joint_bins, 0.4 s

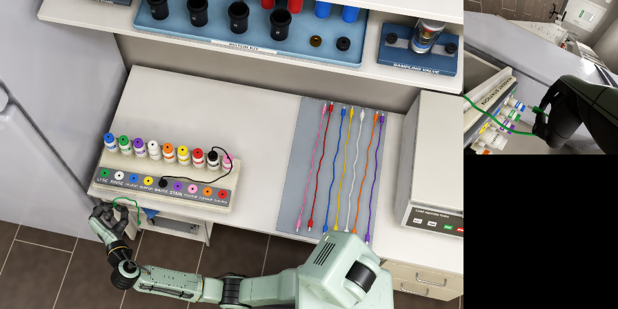R joints -87 31 87 -65 -70 -27, 349 639 933, 96 -18 -23, 19 98 -1, 0, tips 23 42 128, 25 68 131, 8 54 76, -14 52 68. Torso joints 497. Base. Camera -177 210 2530, 41 4 -91, 6 -100 -2

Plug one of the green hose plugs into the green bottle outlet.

155 153 110 152 148 105 0 128 128 128 128 128 128 128 128 128 128 128 128 128 128 128 128
